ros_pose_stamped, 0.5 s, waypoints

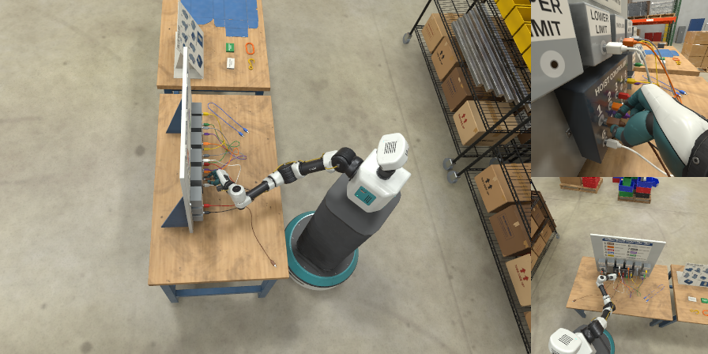R 411 -687 158, 32 -62 -71, -70 -67 26, 3, tips 14 33 124, 16 57 126, 7 45 63, -10 43 56, -22 41 51. Base. Camera 1050 -47 1968, -42 -21 -88, -64 76 12
pose: {position: {x: 0.4114, y: -0.6872, z: 0.1580}, orientation: {x: 0.869, y: -0.321, z: 0.280, w: 0.253}}
gripper: {position: 0.0031}
thumb: {thumb_x: 0.0141, thumb_y: 0.0327, thumb_z: 0.1237}
index: {index_x: 0.0158, index_y: 0.0572, index_z: 0.1258}
middle: {middle_x: 0.0066, middle_y: 0.0445, middle_z: 0.0626}
ring: {ring_x: -0.0103, ring_y: 0.0431, ring_z: 0.0561}
little: {little_x: -0.0218, little_y: 0.0414, little_z: 0.0508}
base: {forward: 0.0000, left: 0.0000, turn_left: 0.000}

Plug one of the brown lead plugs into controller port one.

pose: {position: {x: 0.4158, y: -0.6873, z: 0.1568}, orientation: {x: 0.869, y: -0.320, z: 0.281, w: 0.253}}
gripper: {position: 0.0000}
thumb: {thumb_x: 0.0197, thumb_y: 0.0669, thumb_z: 0.1077}
index: {index_x: 0.0232, index_y: 0.0231, index_z: 0.1058}
middle: {middle_x: 0.0066, middle_y: 0.0446, middle_z: 0.0630}
ring: {ring_x: -0.0104, ring_y: 0.0433, ring_z: 0.0560}
little: {little_x: -0.0213, little_y: 0.0412, little_z: 0.0510}
base: {forward: -0.0004, left: 0.0001, turn_left: -0.001}
